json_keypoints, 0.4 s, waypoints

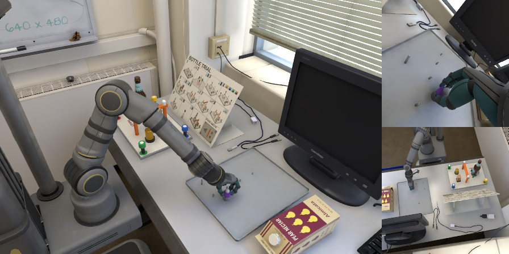R 464 -187 771, 0 1 -100, 98 -21 0, 19, tips 13 25 104, 21 55 105, 5 58 105. Base. Camera 18 -670 1541, 43 68 -60, 84 -54 -1
{"arm": {"points": [464.0, -187.2, 891.3, 444.9, -182.5, 771.3, 482.8, -190.6, 771.3], "thumb": [13.2, 25.1, 104.0], "index": [20.6, 55.2, 104.8], "middle": [4.8, 57.6, 105.0]}, "base": [0.0, 0.0, 0.000]}

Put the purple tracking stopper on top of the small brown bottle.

{"arm": {"points": [463.3, -163.1, 955.6, 451.2, -161.2, 835.6, 474.9, -165.7, 835.6], "thumb": [14.1, 38.0, 100.1], "index": [18.5, 48.3, 102.8], "middle": [4.9, 50.5, 102.4]}, "base": [-0.1, 0.1, 0.000]}
